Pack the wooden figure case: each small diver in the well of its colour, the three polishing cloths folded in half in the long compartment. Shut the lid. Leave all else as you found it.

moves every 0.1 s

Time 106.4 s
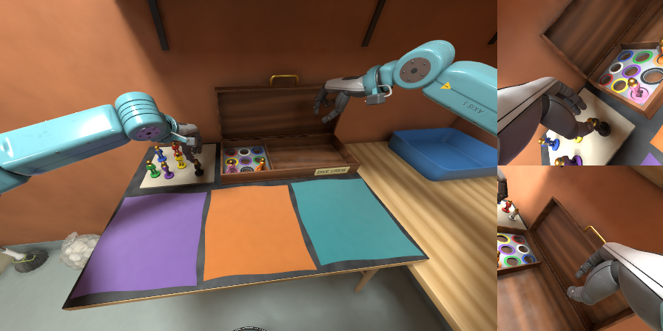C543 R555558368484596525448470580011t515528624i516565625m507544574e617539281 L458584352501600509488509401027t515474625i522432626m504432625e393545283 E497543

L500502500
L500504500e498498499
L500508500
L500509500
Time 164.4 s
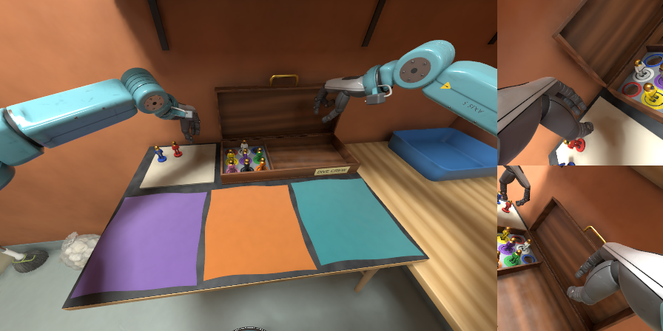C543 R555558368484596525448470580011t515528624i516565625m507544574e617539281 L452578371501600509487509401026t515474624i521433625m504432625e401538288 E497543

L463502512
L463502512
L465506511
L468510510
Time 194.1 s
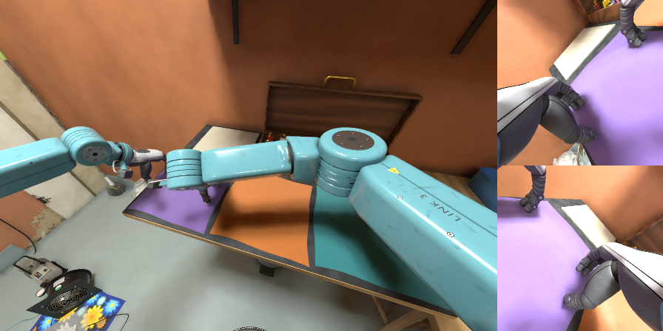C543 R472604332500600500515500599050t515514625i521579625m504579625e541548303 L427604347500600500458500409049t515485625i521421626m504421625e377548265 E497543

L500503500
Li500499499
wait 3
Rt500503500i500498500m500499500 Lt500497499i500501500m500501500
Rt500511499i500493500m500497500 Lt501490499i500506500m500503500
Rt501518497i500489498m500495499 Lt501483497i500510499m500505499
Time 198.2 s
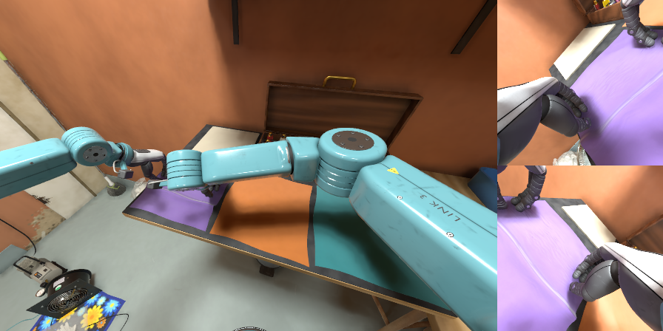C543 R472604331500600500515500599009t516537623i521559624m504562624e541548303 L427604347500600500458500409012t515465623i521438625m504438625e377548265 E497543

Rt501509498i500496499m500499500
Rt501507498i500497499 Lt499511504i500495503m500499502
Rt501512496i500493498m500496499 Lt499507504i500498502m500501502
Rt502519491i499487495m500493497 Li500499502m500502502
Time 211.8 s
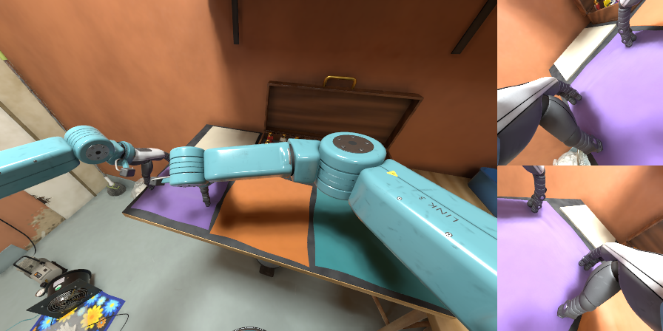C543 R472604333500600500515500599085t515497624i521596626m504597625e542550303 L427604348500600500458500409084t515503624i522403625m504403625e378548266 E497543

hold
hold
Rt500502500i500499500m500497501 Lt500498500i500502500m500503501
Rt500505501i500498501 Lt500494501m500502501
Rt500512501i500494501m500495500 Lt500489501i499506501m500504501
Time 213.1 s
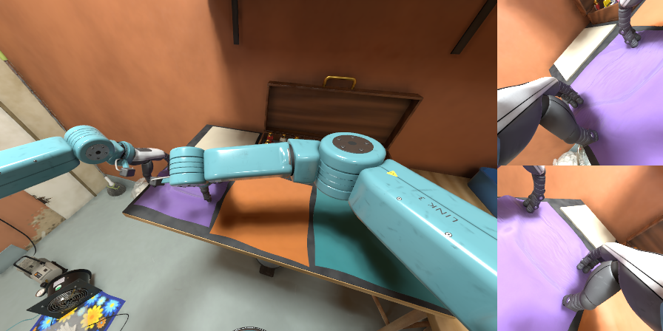C543 R472604334499600500515500599059t515512624i521584625m504588625e542550303 L427604348500600500458500409059t515489625i521415626m504413625e378548266 E497543

Rt500501500i500499500 Lt500495500i500503500m500503500
Rt500498500i500502500m500498500 Lt500495500i500502500m500504500
Rt500495500i500503500m500499500 Lt500497500
Rt500495500i500503500m501500500 Lt500498500i500501500
Rt500494500
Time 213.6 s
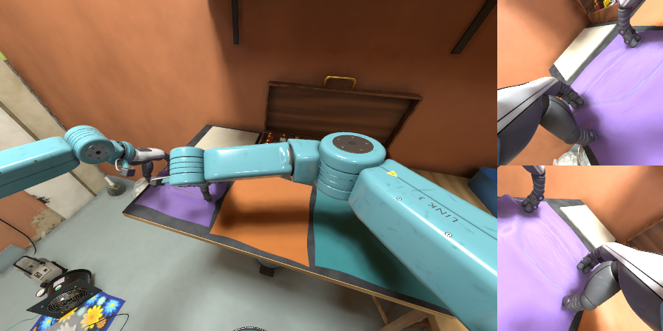C543 R472604334500600500515500599060t515511624i521585626m504587625e542550303 L427604348500600500458500409057t515488625i521418626m504415625e378548266 E497543

Rt500493500 Lt500499500
Ri500502500m500500501 Li500499500
Rt500499500i500499500m500498501 Lm500501500
Rt500506500i500498500m500499500 Lt500499500
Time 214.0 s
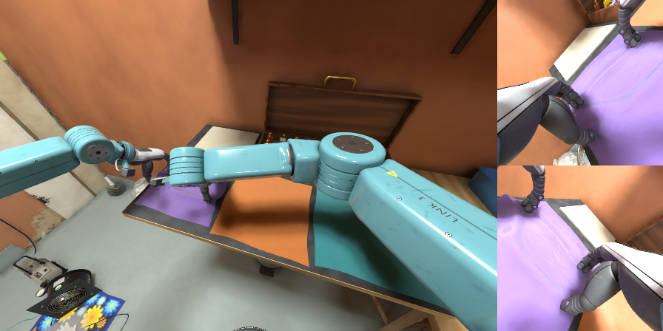C543 R472604334500600500515500599066t515506624i521586626m504587625e542550303 L427604348500600500458500409057t515488625i521417626m504415625e378548266 E497543

Rt500513500i500493500m500497500 Lt500501500
Rt501518499i500490500m500495500 Lt500502500i501499500
Rt501517498i500491499m500493499 Lt500500499i501501500m500502500
Rt501516498i500492499m500492499 Lt500496500i500503500
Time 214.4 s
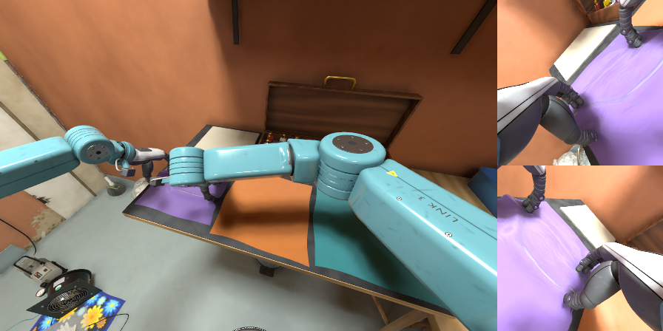C543 R472604333500600500515500599047t516519624i521577625m504585625e542550303 L427604348500600500458500409057t515489624i521417626m504415625e378549266 E497543

Rt500508499m500491499 Lt501490499i500506499m500503499
Rt499502500m500493500 Lt501485498i500510499m500505499
Rt499498501m500495501 Lt501487499i500507500
Rm500497501 Lt500491499i500504500m500504500
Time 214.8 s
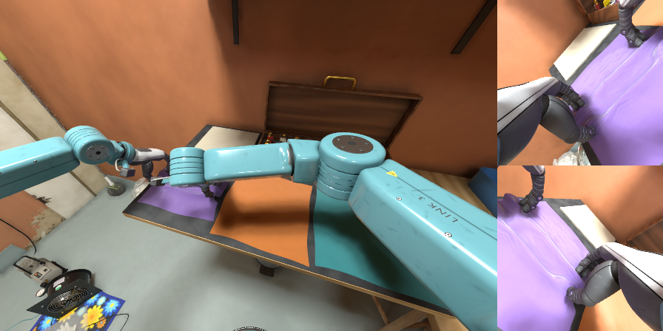C543 R472604334500600500515500599034t516526623i521574625m504576625e542550303 L427604348500600500458500409041t516478623i521424625m504420624e378549266 E497543

Rt499497501 Lt500498501i500503500m500504501
Lt499501501i500502500
hold
Rm500498500 Lm500502500
Rt500498500
R500502499499500500500t500497500i500501500 L499503500499500500500t499502500m500502500
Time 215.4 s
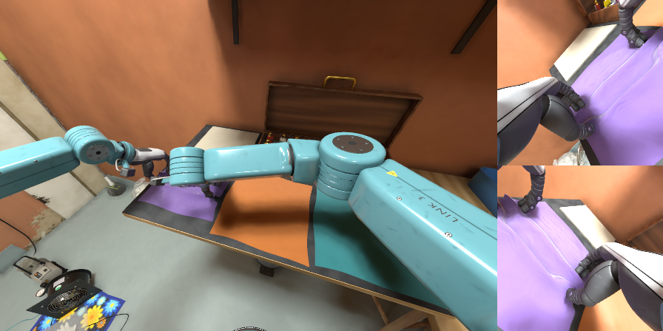C543 R472604334500600500515500599035t516524624i521572625m504576625e542550303 L427604348500600500458500409037t516476624i521426625m504423625e378549266 E497543

R500502500498500500500t499498500m500499500 L499502500498500501500t499501500m500501500
Li500502500m500505500
Rt500506499i500497500m500498500
R500502499t501512498i500493499m500496499 Li500502500
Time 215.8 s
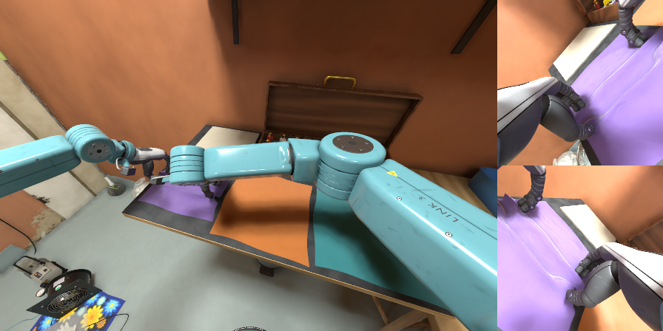C543 R472604334500600499515501599036t515523624i521573625m504575625e542550303 L427604348500600499458499409036t515478624i521428625m504425625e378548266 E497543

Rt501515497i500491499m500495499 Lt500498500m500501500
Ri500493499m500495499 Lt501491499i500505499m500502499
Rt500507498i500495499m500495499 Lt501485497i500509498m500504499
Rt500505499i500495499m500495500 Lt501485497i500510498m500505499
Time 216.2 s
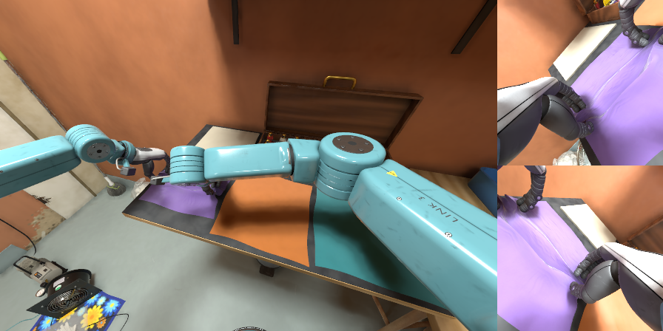C543 R472604334500600499515501599016t516537621i521565624m505571624e542550303 L427604348500600499458499409027t516471623i521431625m504427625e378548266 E497543

Lt500489497i499509498m500505499
Rt500503500i500496500m500496500 Li499507499m500504500
Rt500503500i500496500m500496500 Lt500496499i500505499m500504499
Rt500503500m500496500 Lt500497500i500504500m500504500
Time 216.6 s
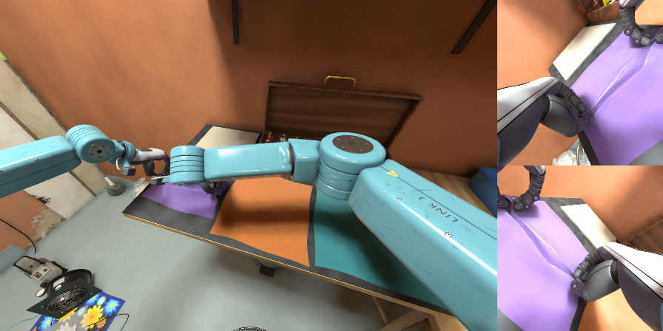C543 R472604334500600499515501599008t516541621i521561624m505567624e542550303 L427604348500600499458499409010t516460620i521439623m505432624e378548266 E497543

Rt500504499i500496499m500497500 Lt500497500i500504500
Rt500505499i500495499m500496500 Lt500497499m500503500
Lt500496499i500505499m500503500
Lm500503500
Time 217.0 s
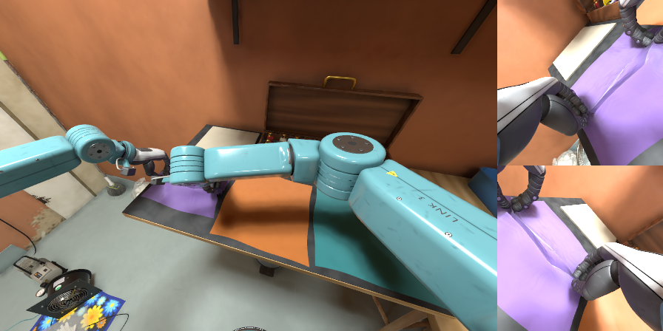C543 R472604334500600499515501599003t516543621i521559624m505563624e542550303 L427604348500600499458499409005t516458620i521441624m505435624e378548266 E497543

Rt501504499i499495499m500497500 Lt500497500i500505499m500503500
Rt501504499i499494499 Lt500496500
Rt501505499 Lt500496499i500505499m500502500
Ri500494498m500498499 Lt500495498i500506498m500503499
Rt501506498i500493498 Lt500494498
Rt501506498m500498500 Li499506498
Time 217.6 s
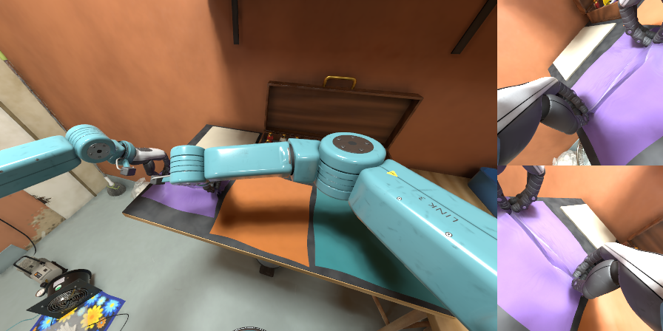C543 R472604334499600499515501599000t516545621i521558624m505559624e542550303 L427604348499600499458499409000t516457621i521443624m505440623e378548266 E497543

Lm500502500
hold
Rt501506498i499492498
R500501499 L499501500t501493498i500507498m500502500
R500499499501500500500m500498499 L499499500501500499500
R500497499t501507497i500492497 L499496500
R500494500i500492497 L500494500501500500500t501493497i499508497m500503499
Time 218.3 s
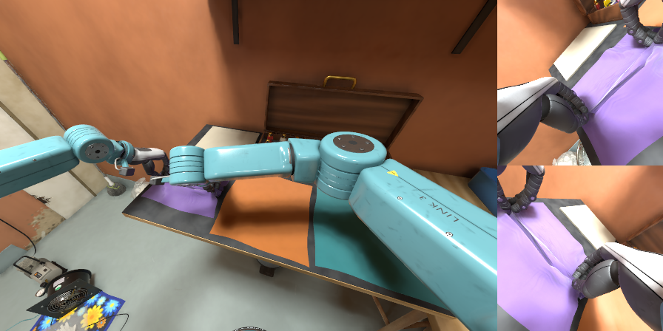C543 R472603333499600500515500599000t515544622i521557625m505557623e542549303 L427603348500600499458500409000t516456622i521444624m505441624e378548266 E497543

R500491500t502508497 L500491500t501493497
R500490500 L500490500
R500489500e500497500 L500488500
R500488501e500497500 L500488500
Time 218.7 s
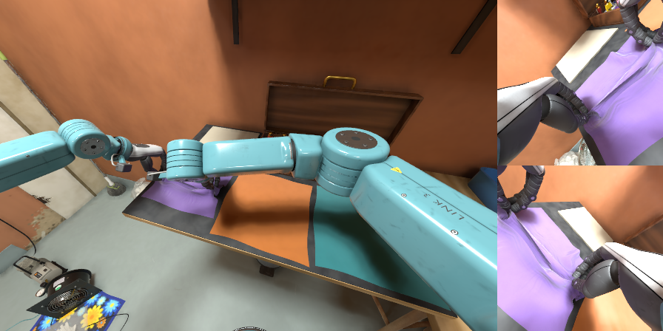C543 R472599333499600500515500599000t515545621i521557625m505557623e542548303 L427599348500600500458500409000t516456622i521444624m505443623e377547266 E497543

R501489500 L500489500
R500489500 L500490500
R500491500 L500491501
R500494500 L500493501
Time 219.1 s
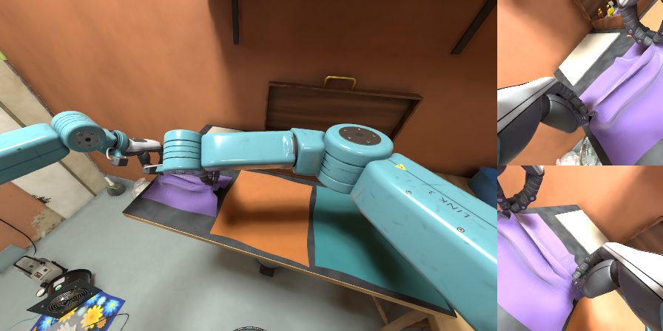C543 R472595333499600500515500599000t515545621i521557625m505557623e542546303 L427596348500600500458500409000t516456622i521444624m505443623e377546266 E497543

R500496500 L500496500
hold
hold
hold
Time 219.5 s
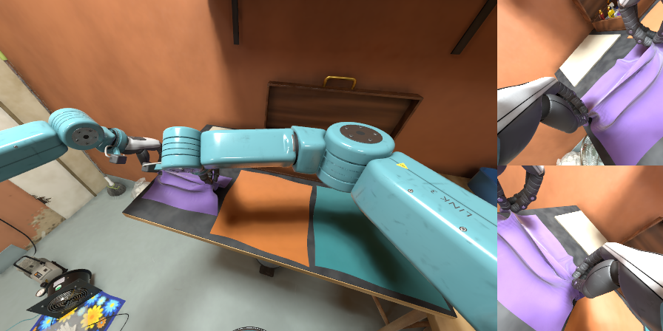C543 R472594333499600500515500599000t515545621i521557625m505557623e542545304 L427594348500600500458500409000t516456622i521444624m505443623e377545266 E497543

R500497500 L500497500
R500493500 L500493500
R500487500 L500487500
R500483500e500486501 L500483500e500491500
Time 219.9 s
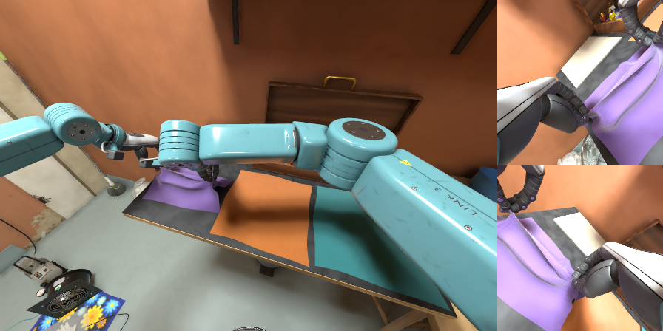C543 R472590334499600500515500599000t515545621i521557625m505557623e542544304 L427590348500600500458500409000t516456622i521444624m505443623e377544266 E497543

R500480500e500479500 L500480500e500489501
R501478500e500480500 L500478500
R501477500e500479499 L500477500
R500477500e500478498 L500477500
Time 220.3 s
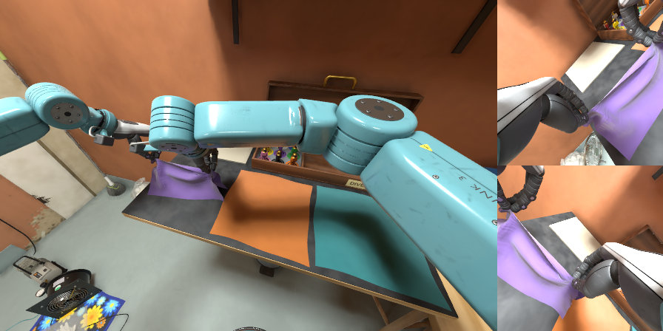C543 R473581333499600500515500599000t515545621i521557625m505557623e542535303 L427581348500600500458500409000t516456622i521444624m505443623e377540266 E497543

R500476500e499478497 L500476500
R500476500 L499477500
R500477500e500480496 L500476501
R500478500e499478495 L500477500
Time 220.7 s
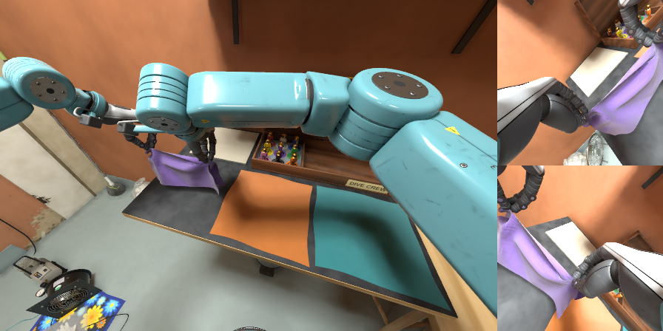C543 R472571333499600500515500599000t515545621i521557625m505557623e542527302 L427571348500600500458500409000t516456622i521444624m505443623e378537266 E497543

R500478500 L500478500
R500480500 L500481500
R501486500 L500486501
R501491500 L500491500
